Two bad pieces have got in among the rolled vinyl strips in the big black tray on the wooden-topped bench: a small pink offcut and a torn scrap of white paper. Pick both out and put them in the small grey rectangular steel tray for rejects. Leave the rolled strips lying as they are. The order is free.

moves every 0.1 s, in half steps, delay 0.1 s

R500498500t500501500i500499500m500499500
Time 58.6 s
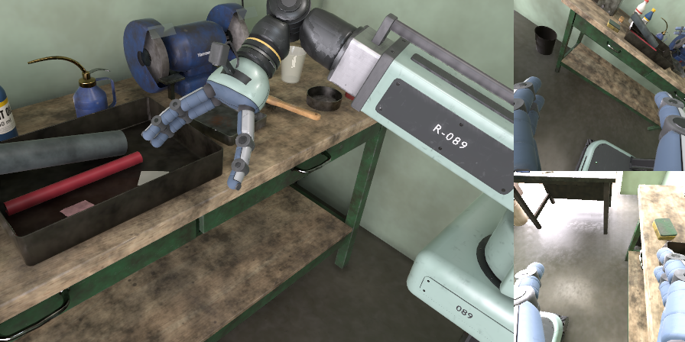C536 R483585371451560437420499561126t500425646i512574647m488574647e533556397 L532587226434548558541458581126t500575645i512426647m488426647e588562209

R497502510498508498500t500512500i500488500m500488500 L500498498
R490510525495520491500
R484516538492532487500t500511499i500489499m500489499 L500498498
R481518546490538484500t500507499i500490499m500490499
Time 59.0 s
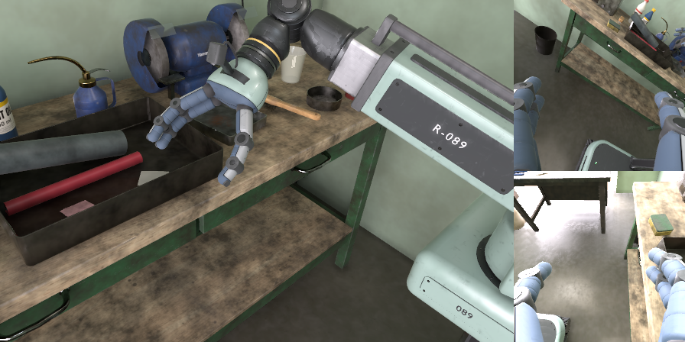C536 R482586374448560439425503566109t500436646i512563647m488563647e533556398 L532587226434548558541458581126t500575645i512426647m488426647e588562209

R481518546490540484500t500506500i500489500m500489500
R481518544492540485500t500506500i500488500m500488500
R482516542492542485500t500506500i500488500m500488500
R482516542492542485500t500507500i500488500m500488500
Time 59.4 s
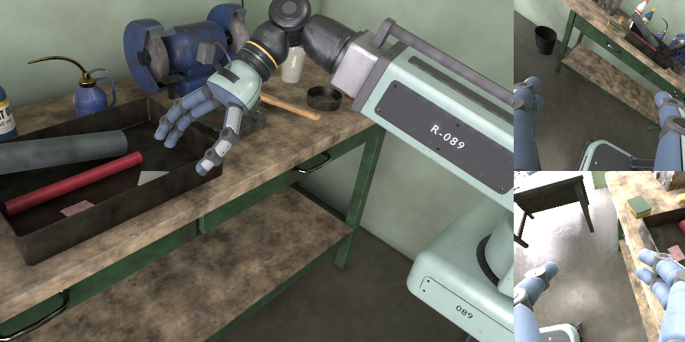C536 R478589382441562449444514582090t500443646i512550647m488550647e534558400 L532587226434548558541458581126t500575645i512426647m488426647e588562209

R482516540490542484500t500508500i500488500m500488500
R482516538490540484500t500509500i500488500m500488500
R482514538490540484500t500509500i500488500m500488500
R482514536490540484500t500509500i500488500m500488500
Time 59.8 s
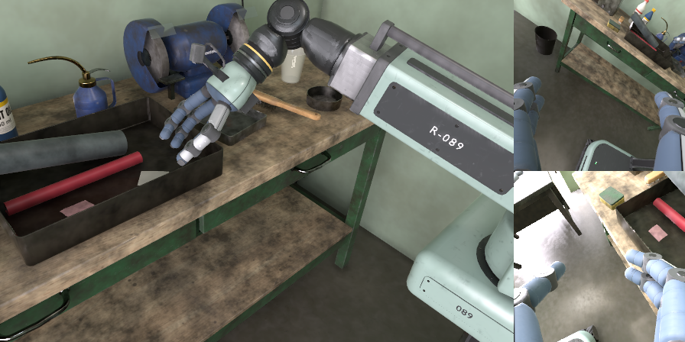C536 R474593390435566461468523592067t500452646i512536647m488536647e534559400 L532587226434548558541458581126t500575645i512426647m488426647e588562209

R482514536490542484500t500509500i500488500m500488500
R484514536493542483500t500511500i500495500m500495500
R484512536493540483500t500512500i500495500m500495500
R482512536492540485500t500512500
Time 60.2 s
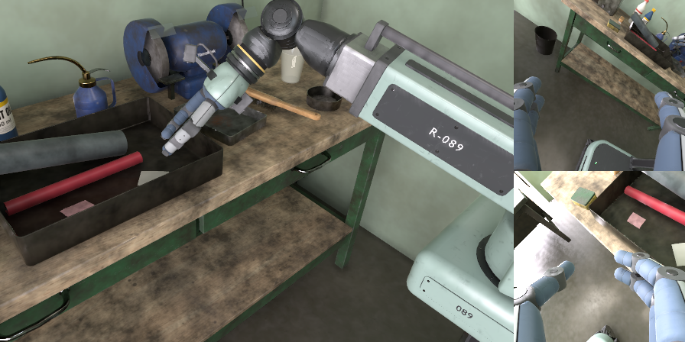C536 R471596397434571474496531595044t500464646i512525647m488525647e532559400 L532587226434548558541458581126t500575645i512426647m488426647e588562209

R482512536490540484500t500501500i500498500m500498500
R483514534490542484500t500508498i500492498m500492498
R482512536490542484500t500505500i500499500m500499500
R483514534490542484500t500510498i500494499m500494499
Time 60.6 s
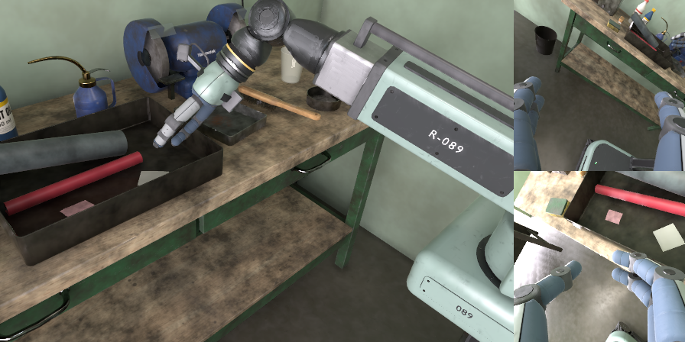C536 R468599404436576486522536591031t500472645i512521646m488521646e528559400 L532587226434548558541458581126t500575645i512426647m488426647e588562209

R482514536490540484500t500502501i500503501m500503501
R482514536493540483500
R482512536493540483500t500498501
R482512536491540482500
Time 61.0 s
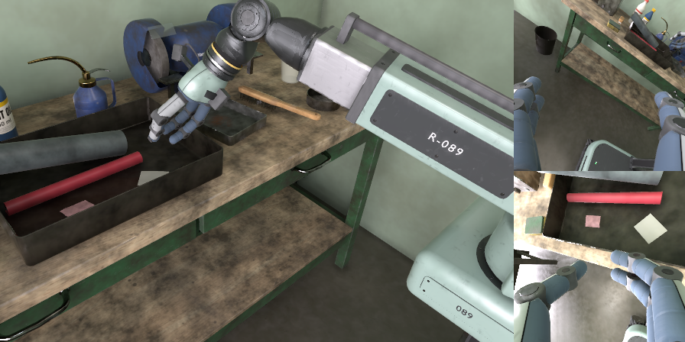C536 R465602411442582497548537579028t500476646i512522647m488522647e522558401 L532587226434548558541458581126t500575645i512426647m488426647e588562209

R482514536490542484500
R480516537490542484500
R480518537492540485500
R480520537490540484500
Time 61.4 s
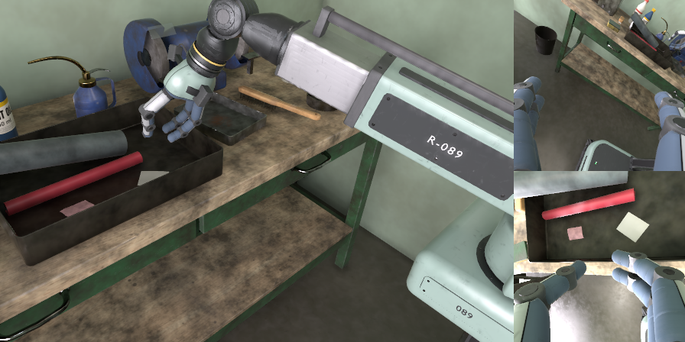C536 R462605418451587505570536562029t500476646i512523647m488523647e514557403 L532587226434548558541458581126t500575645i512426647m488426647e588562209

R482522536490540484500
R482526536490542484500
R483530534493540483500
R483534534493540483500
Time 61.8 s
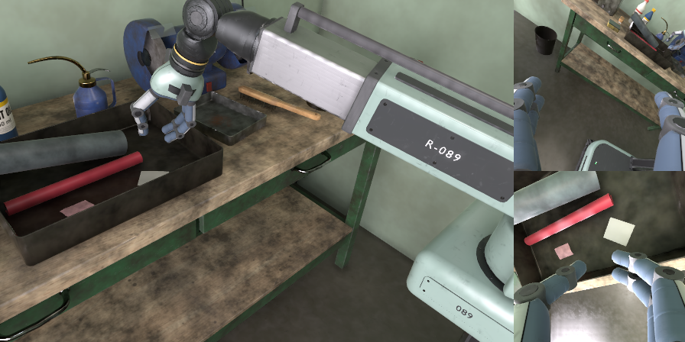C536 R459609425462592510586531540029t500476646i512523647m488523647e505558407 L532587226434548558541458581126t500575645i512426647m488426647e588562209

R483538532490540484500
R485544530490540484500
R486548528492534487500
R488550524495524491500
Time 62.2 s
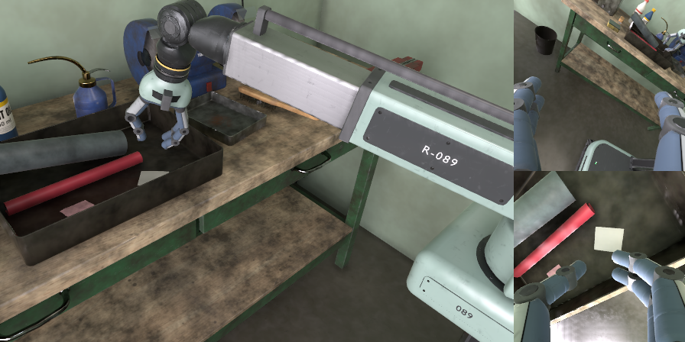C536 R456617431474596513596524515029t500476646i512523647m488523647e495562411 L532587226434548558541458581126t500575645i512426647m488426647e588562209

R491540517
R497522510500506498500
hold
hold
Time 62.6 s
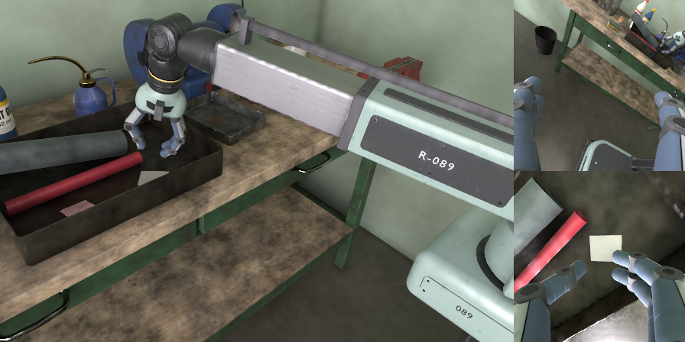C536 R455624434479597513598521506029t500476646i512523647m488523647e490567414 L532587226434548558541458581126t500575645i512426647m488426647e588562209

hold
hold
hold
R500494498
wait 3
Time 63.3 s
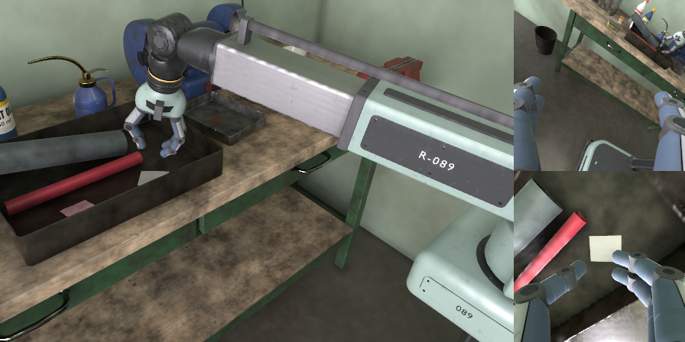C536 R455623434479597513598521507029t500476646i512523647m488523647e490567414 L532587226434548558541458581126t500575645i512426647m488426647e588562209

R498520502493500491500
R493544505489500480500
R489566508484500469500
R487574508483500465500
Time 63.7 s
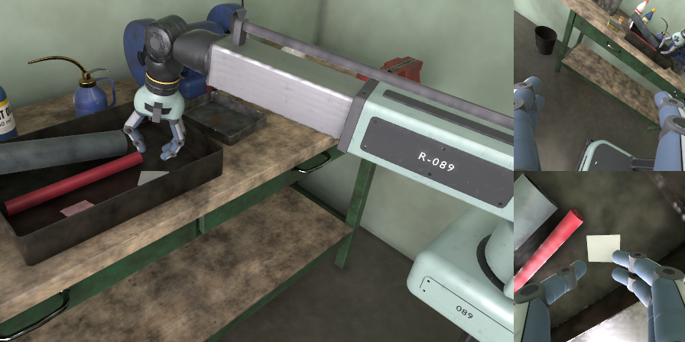C536 R454628434486599509599514506029t500476646i512523647m488523647e483571418 L532587226434548558541458581126t500575645i512426647m488426647e588562209

R491570505486500474500
R496558501492500485500
R500538500
R502522498
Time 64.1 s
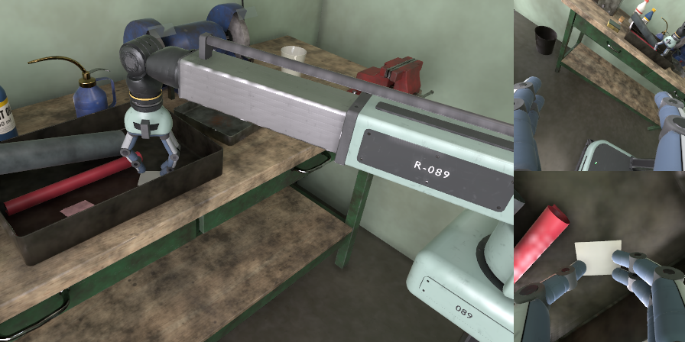C536 R453640435500600502600500505029t500476646i512523647m488523647e475579422 L532587226434548558541458581126t500575645i512426647m488426647e588562209

hold
hold
Rt500505500i500495500m500495500
hold
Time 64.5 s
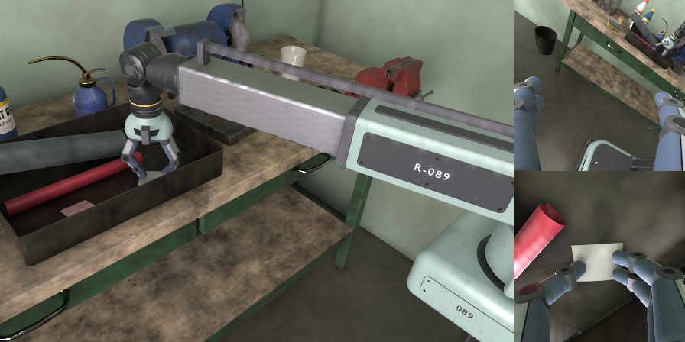C536 R453642435501600502600499505029t500476645i512523647m488523647e475581423 L532587226434548558541458581126t500575645i512426647m488426647e588562209

Ri500495500
Rt500505500i500495500m500495500
Rt500504500i500495500m500495500
Rt500504500i500495500
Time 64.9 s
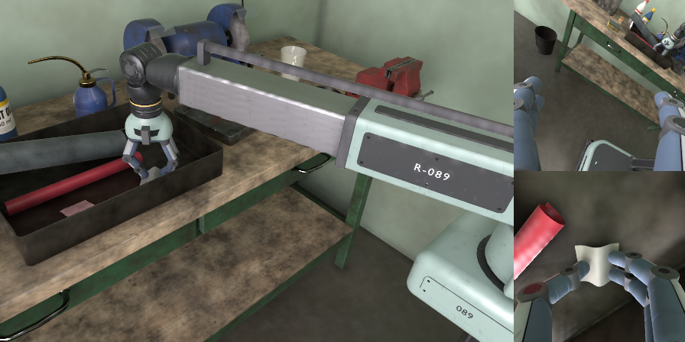C536 R453642435501600501600499505020t500481645i512518647m488518646e475581422 L532587226434548558541458581126t500575645i512426647m488426647e588562209

Rt500504500i500495500m500496500
Rt500504500i500495500m500496500
Rt500504500i500495500m500496500
Rt500504500i500495500m500496500
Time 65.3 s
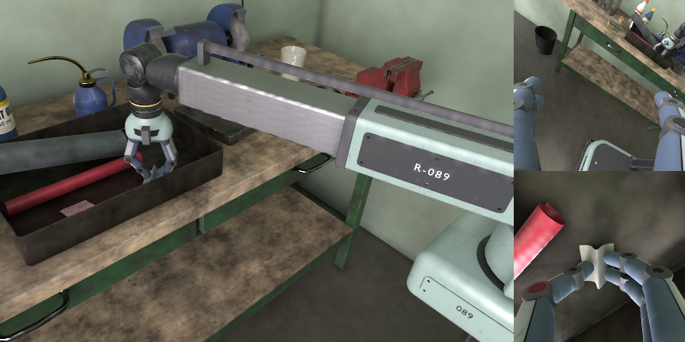C536 R453642435501600501600499505009t500486645i512512647m488513646e475581422 L532587226434548558541458581126t500575645i512426647m488426647e588562209

Ri500495500m500496500
R500502500t500503500i500495500m500496500
Rt500503501i500495500m500496501
Rt500503501i500495500m500496501
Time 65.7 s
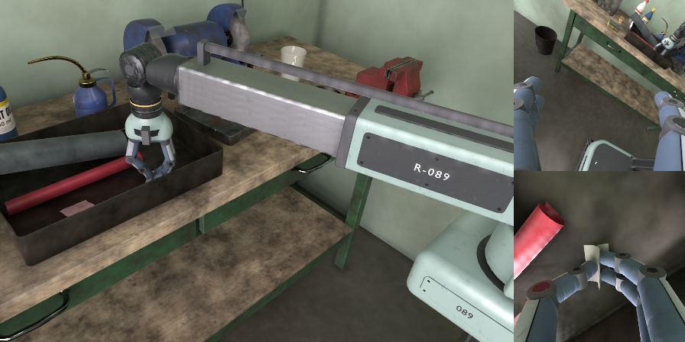C536 R453642435501600502600499505000t500490645i512506646m488508646e475581422 L532587226434548558541458581126t500575645i512426647m488426647e588562209

Rt500504500i500495500m500496500
Rt500501500m500494500
Rt500506498i500494498m500495498
Rt500517492i500486493m500487494
Rt500527484i500479488m500480488
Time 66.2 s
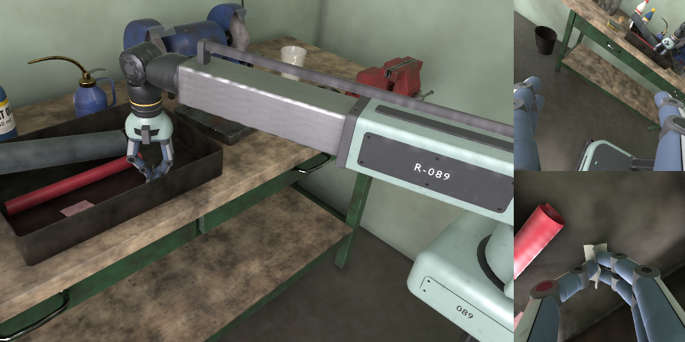C536 R453642435501600501600499505000t500490646i512504648m488504647e475581423 L532587226434548558541458581126t500575645i512426647m488426647e588562209

Rt500529482i500477486m500478487
Ri500478487
hold
hold
Rt500526484
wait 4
R500486500501500504500
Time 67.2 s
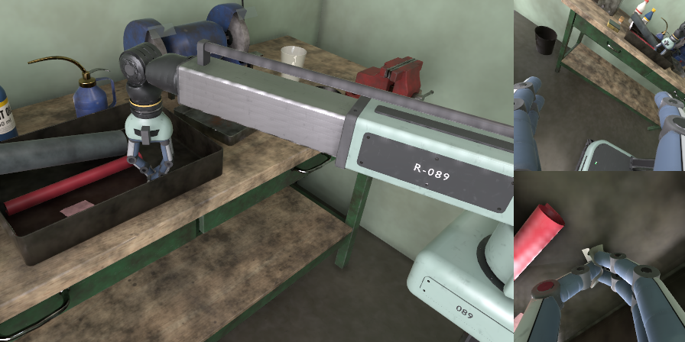C536 R453642435501600502600499505000t500493645i512502646m488503646e475581423 L532587226434548558541458581126t500575645i512426647m488426647e588562209

R502468500505500509500
R504448503509500520500
R507438505514500526500
R511436510516500531500
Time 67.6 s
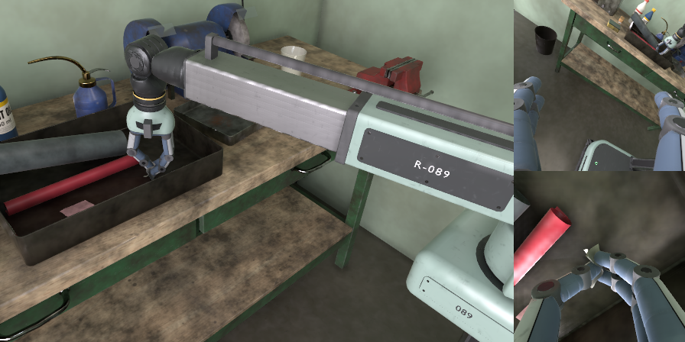C536 R453636436494600505600506506000t500494645i512502646m488503646e478577421 L532587226434548558541458581126t500575645i512426647m488426647e588562209

R512442512516500529500
R509460509511500520500
hold
hold
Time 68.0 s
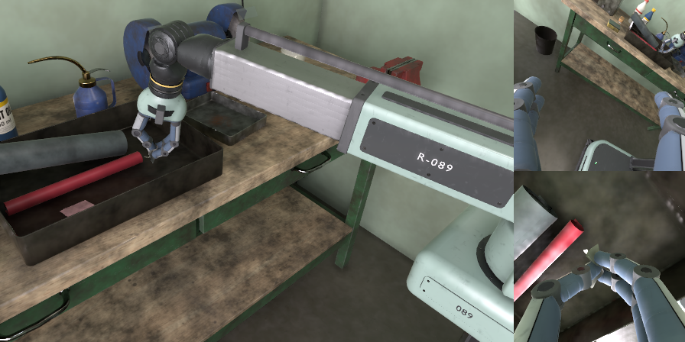C536 R454628438478597513598521507000t500494644i512502646m488503646e489571418 L532587226434548558541458581126t500575645i512426647m488426647e588562209

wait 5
R500500500
hold
hold
R502498498
hold
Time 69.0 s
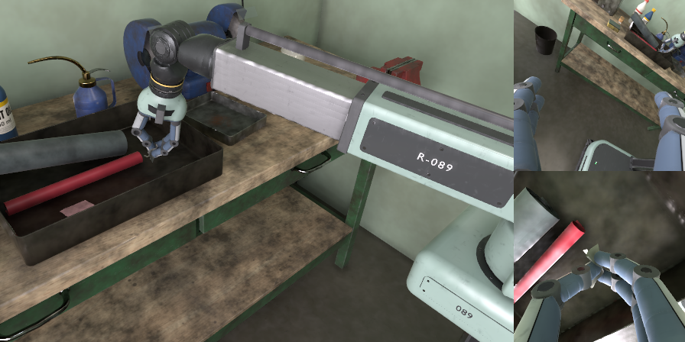C536 R454628438478597514598521507000t500494644i512502646m488503646e489571418 L532587226434548558541458581126t500575645i512426647m488426647e588562209

hold
R511480522502496498500
R519460547505490497500
R531444576509482495500
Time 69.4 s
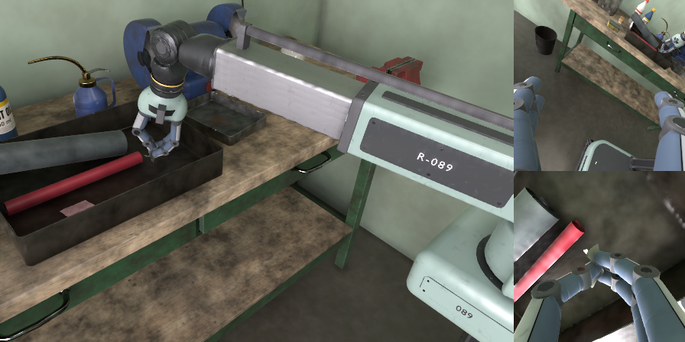C536 R455627439478597514598521507000t500494644i512502646m488503646e490570418 L532587226434548558541458581126t500575645i512426647m488426647e588562209

R539442591513476494500
R543450602515472492500
R547460606515470492500
R546472610516468490500
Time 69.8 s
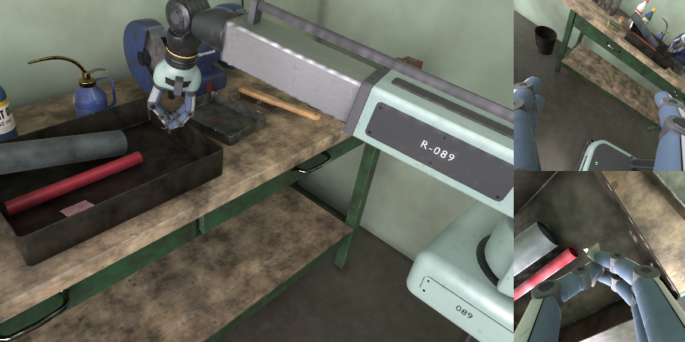C536 R461618454480596517596516522000t500494644i512502646m488503646e494562429 L532587226434548558541458581126t500575645i512426647m488426647e588562209

R548486612518468491500
R548498612518468491500
R548510612518468491500
R546524608516470490500
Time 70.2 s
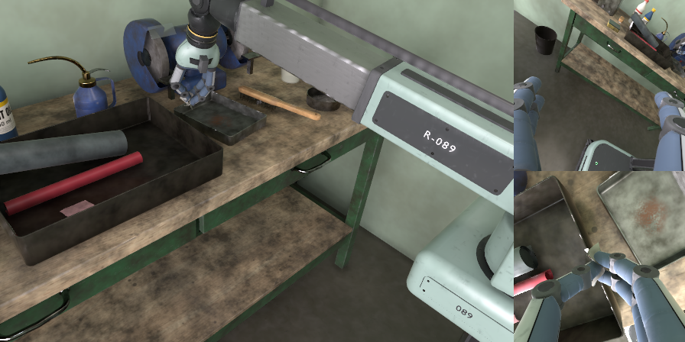C536 R469615474481595523591508542000t500494644i512502646m488503646e500560444 L532587226434548558541458581126t500575645i512426647m488426647e588562208

R545540604515470492500
R542558595515474492500
R538572585513476494500
R530582567
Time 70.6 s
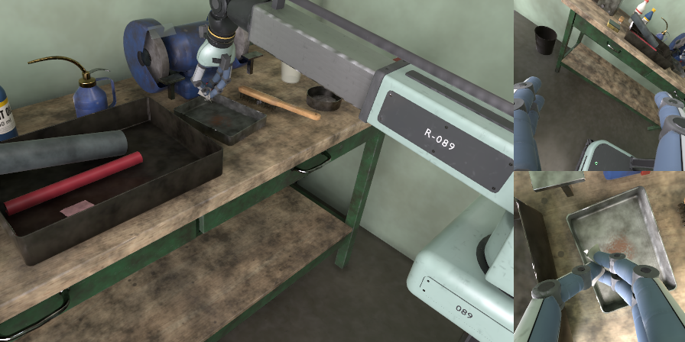C536 R478621494482594528581499558000t500494644i512501646m488503646e506567458 L532587226434548558541458581126t500575645i512426647m488426647e588562209

R521582550504492499500
R512566528
R506544513502500500500i500480489m500480489
R504522503t500516490i500489493m500489493
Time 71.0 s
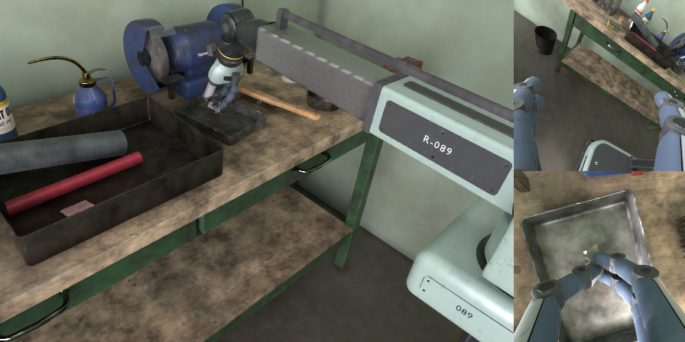C536 R482636504481593530577495563000t500494644i512501646m488503646e510579466 L532587226434548558541458581126t500575645i512426647m488426647e588562209

Rt500497498i500507499m500506499
Rt500484501i500520501m500518501
R500498498t500481502i500522501m500520501
Rt500483502i500519501m500517501
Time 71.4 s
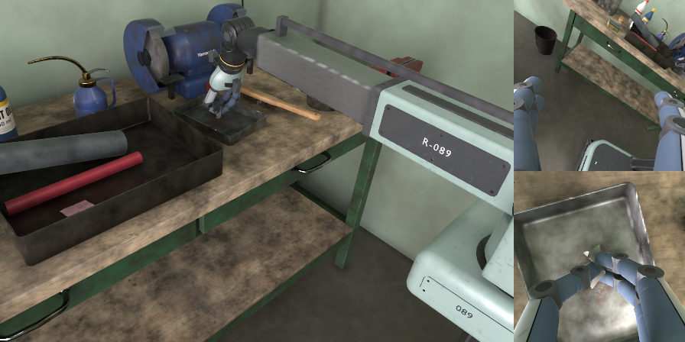C536 R482639505481593531577495563007t500487644i512511646m488512646e510582467 L532587226434548558541458581126t500575645i512426647m488426647e588562209

Rt500493501i500508500m500508500
Rm500502500
Ri500499500
hold
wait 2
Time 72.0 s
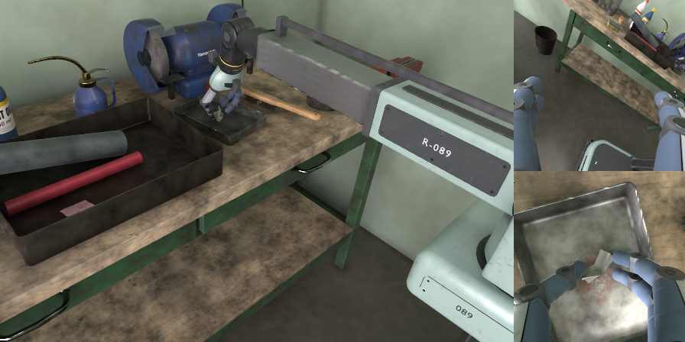C536 R482639505481593531577495563029t500476646i512523646m488523646e510582467 L532587226434548558541458581126t500575645i512426647m488426647e588562209

hold
R500496500
hold
hold
R500496498
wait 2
R497474493t500493500i500507500m500507500
R492448485
R479424462
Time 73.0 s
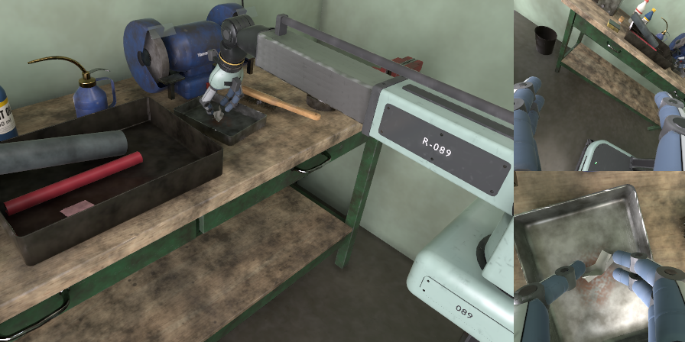C536 R482637504481593531577495563035t500473646i512525646m488525646e510581467 L532587226434548558541458581126t500575645i512426647m488426647e588562209

R469416441m500503500
R455422420500498500500
R447434407
R441452398500496500500
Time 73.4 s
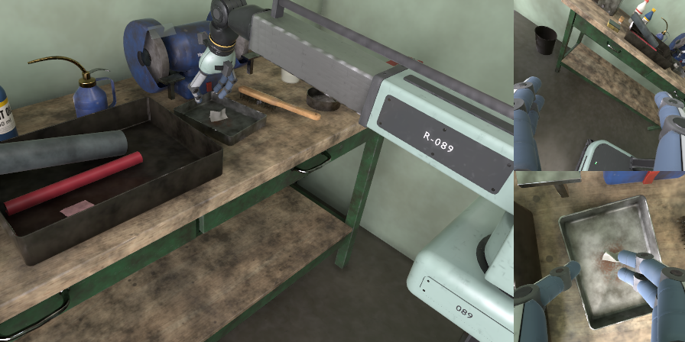C536 R476623494481593531577495563043t500469646i512529646m488529646e506570459 L532587226434548558541458581126t500575645i512426647m488426647e588562209

R437468393
R436482391500496500500
R436490389
R436496389502496500500
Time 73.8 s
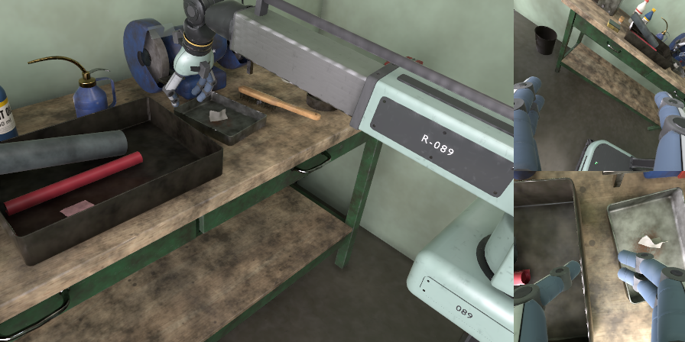C536 R464618475481593530576494565043t500469646i512529646m488529646e497564443 L532587226434548558541458581126t500575645i512426647m488426647e588562209

R436496389
R436498389502496500500
R436498389500496500500
R438498389500496500500
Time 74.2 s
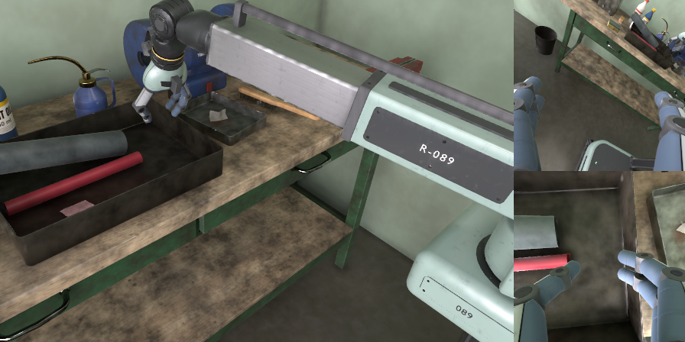C536 R451618453480593531574494567043t500469646i512529646m488530646e485564421 L532587226434548558541458581126t500575645i512426647m488426647e588562209

R438498389500496500500
R438498389500496500500
R436500389500496500500
R436506389500496500500
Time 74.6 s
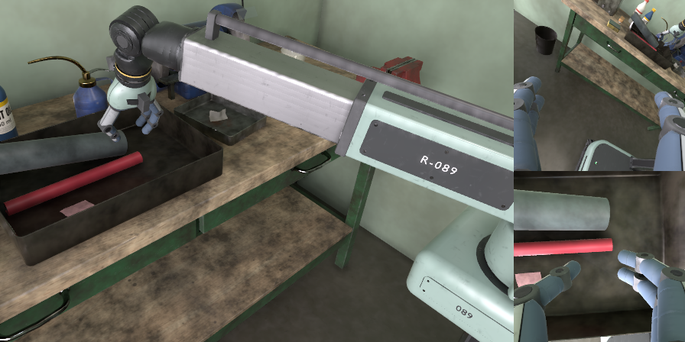C536 R441618435480593531573493568043t500469646i512529646m488530646e478564409 L532587226434548558541458581126t500575645i512426647m488426647e588562209

R438514391
R439528394500496500500
R444538400
R454540418
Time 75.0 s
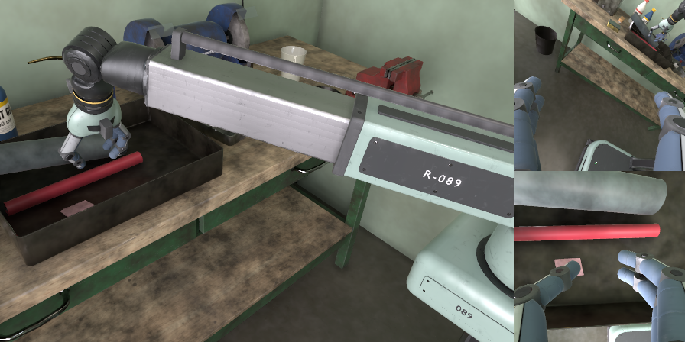C536 R429622416479593531571493570043t500469646i512529646m488530646e468567393 L532587226434548558541458581126t500575645i512426647m488426647e588562209

R465536438500498500500
R481522465
hold
hold
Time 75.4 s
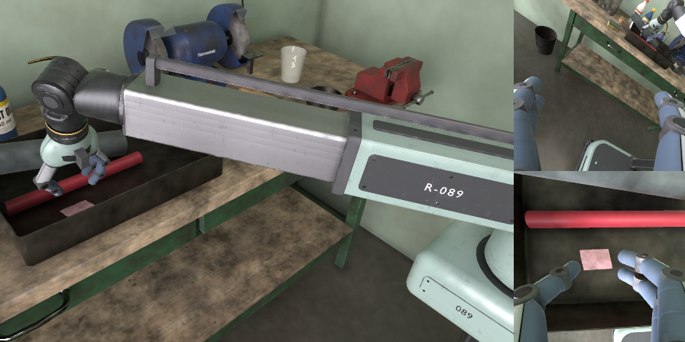C536 R424628406479593531571493570043t500469646i512529646m488530646e461572383 L532587226434548558541458581126t500575645i512426647m488426647e588562209

hold
hold
R497514504
R493532509
R490552511
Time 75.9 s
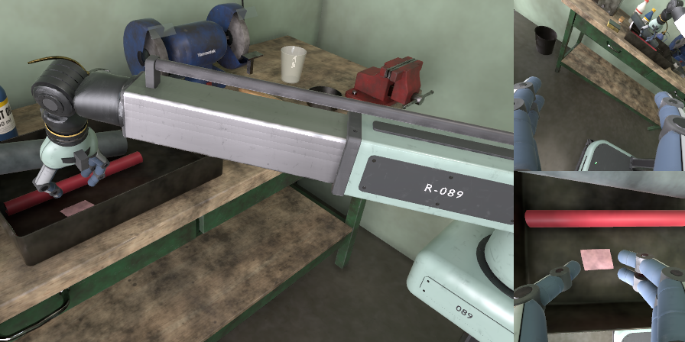C536 R423630407479593530571493570043t500469646i512529646m488530646e460575383 L532587226434548558541458581126t500575645i512426647m488426647e588562209

R490558511
R495552505
R497540504
R500526500
